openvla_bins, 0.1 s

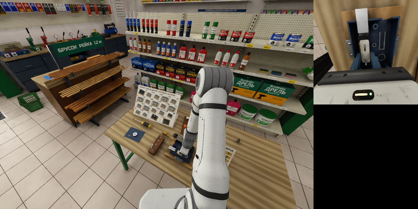R 190 345 798, -1 77 64, 50 -55 67, 29. Base. Camera 824, 0 -77 -64

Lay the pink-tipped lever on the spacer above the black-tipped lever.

128 124 125 128 128 128 68 128 128 128
